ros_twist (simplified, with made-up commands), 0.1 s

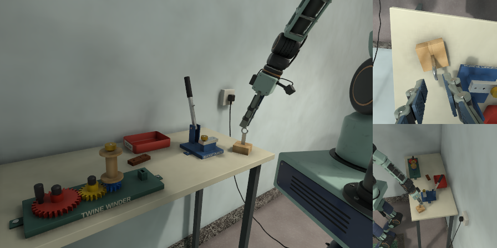R 439 51 121, 23 23 -94, -73 68 -1, 30. Camera -257 454 316, 93 -23 -27, -23 -97 5

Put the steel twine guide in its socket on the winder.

twist: {linear: {x: -0.008, y: 0.000, z: -0.114}, angular: {x: 0.00, y: 0.00, z: 0.00}}
gripper: {position: 0.030}
